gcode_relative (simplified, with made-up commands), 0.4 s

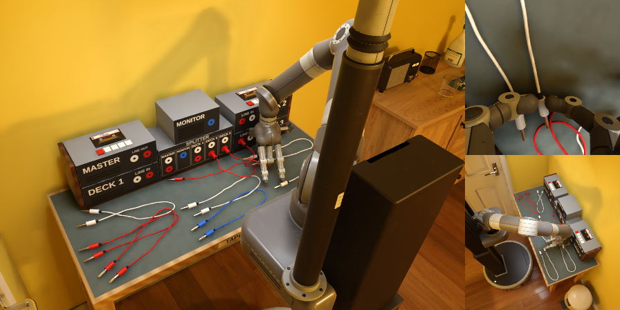R 535 -224 8, -7 2 -100, -93 36 7, 8, tips 0 -18 158, 30 125 157, 0 13 161, -30 121 160. Camera -363 570 996, 63 -45 -63, -55 -83 4

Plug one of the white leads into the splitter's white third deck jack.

G91 G1 X-0.4 Y-2.0 Z0.3 A0.0 B0.0 C0.0 S0.0
M100 (thumb) 0.0 7.0 -2.8
M100 (index) 0.0 -7.8 6.9
M100 (middle) 0.0 -4.8 -4.3
M100 (ring) 0.0 -5.1 3.8
